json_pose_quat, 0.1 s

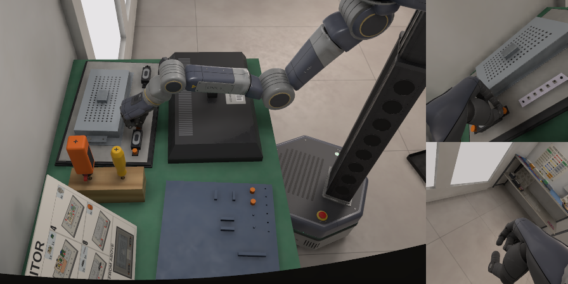R 533 -635 77, 0 0 -100, 73 -69 0, 4, tips 18 33 106, 18 61 108, 7 43 74, -10 40 66, -22 39 60. L 599 471 47, 0 0 -100, -93 -37 0, 0, tips 13 -41 124, 17 -52 126, 6 -44 68, -10 -41 61, -21 -40 55. Base. Camera 146 1099 935, 19 -58 -79, -93 -37 4
{"right": {"position": [0.533, -0.635, 0.077], "rotation": [0.001, 0.919, 0.395, -0.001], "gripper": 0.004, "thumb": [0.018, 0.033, 0.106], "index": [0.018, 0.061, 0.108], "middle": [0.007, 0.043, 0.074], "ring": [-0.010, 0.040, 0.066], "little": [-0.022, 0.039, 0.060]}, "left": {"position": [0.599, 0.471, 0.047], "rotation": [0.001, -0.829, 0.560, -0.001], "gripper": 0.000, "thumb": [0.013, -0.041, 0.124], "index": [0.017, -0.052, 0.126], "middle": [0.006, -0.044, 0.068], "ring": [-0.010, -0.041, 0.061], "little": [-0.021, -0.040, 0.055]}, "base": [0.000, 0.000, 0.000]}

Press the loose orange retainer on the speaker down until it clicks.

{"right": {"position": [0.533, -0.634, 0.077]}, "left": {"position": [0.585, 0.475, 0.065], "rotation": [0.001, -0.841, 0.541, 0.000], "thumb": [0.016, -0.036, 0.124], "index": [0.016, -0.057, 0.126], "middle": [0.006, -0.044, 0.072], "ring": [-0.010, -0.041, 0.062], "little": [-0.022, -0.040, 0.056]}}
